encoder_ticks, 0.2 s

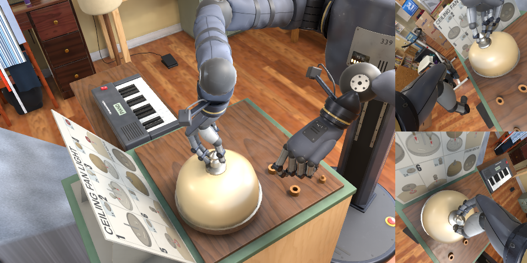R joints 105 22 -99 69 94 -101 128, 617 -136 174, -6 40 -91, 11 -91 -41, 26, tips 15 24 125, 24 64 126, 6 66 125, -10 41 57, -22 41 52. L joints 105 32 -94 108 72 -70 61, 540 40 184, 0 0 -100, -94 34 0, 32, tips 16 -14 108, 16 -79 109, 6 -44 74, -10 -40 66, -21 -39 60. Torso joints 657. Camera 1018 266 778, -49 -55 -67, -68 73 -9
3245,2301,926,2835,3119,901,3503,26,15,24,125,24,64,126,6,66,125,-10,41,57,-22,41,52,3248,2416,981,3278,2867,1248,2745,32,16,-14,108,16,-79,109,6,-44,74,-10,-40,66,-21,-39,60,657

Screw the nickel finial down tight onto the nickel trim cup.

3238,2324,944,2858,3076,958,3196,32,14,21,125,24,68,126,6,70,125,-10,41,56,-22,41,52,3247,2416,981,3278,2866,1249,2745,32,16,-14,108,16,-79,109,6,-44,74,-10,-40,66,-21,-39,59,658
